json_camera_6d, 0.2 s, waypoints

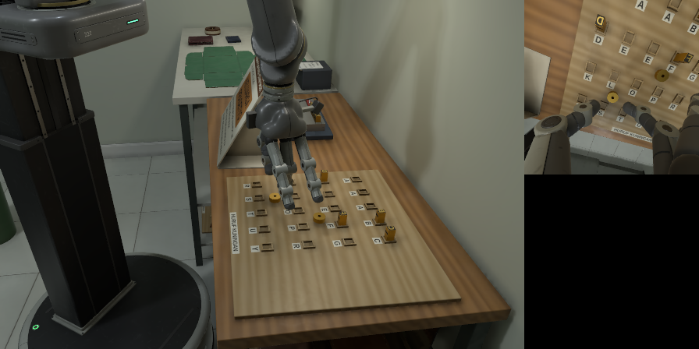R 30 -2 901, 0 85 53, 39 49 -78, 39, tips 0 -32 176, 30 125 157, 0 30 178, -30 125 156. Base. Camera 1372, 0 -85 -53
{"arm": {"position": [0.030, -0.002, 0.901], "rotation": [0.922, -0.203, 0.331, 0.388, 0.491, -0.780], "gripper": 0.039, "thumb": [0.000, -0.032, 0.176], "index": [0.030, 0.125, 0.157], "middle": [0.000, 0.030, 0.178], "ring": [-0.030, 0.125, 0.156]}, "base": [0.000, 0.000, 0.000]}

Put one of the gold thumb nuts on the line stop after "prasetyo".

{"arm": {"position": [0.029, 0.014, 0.906], "rotation": [0.926, -0.197, 0.321, 0.377, 0.486, -0.788], "gripper": 0.039, "thumb": [0.000, -0.032, 0.176], "index": [0.030, 0.125, 0.157], "middle": [0.000, 0.030, 0.178], "ring": [-0.030, 0.126, 0.156]}, "base": [0.000, 0.000, 0.000]}
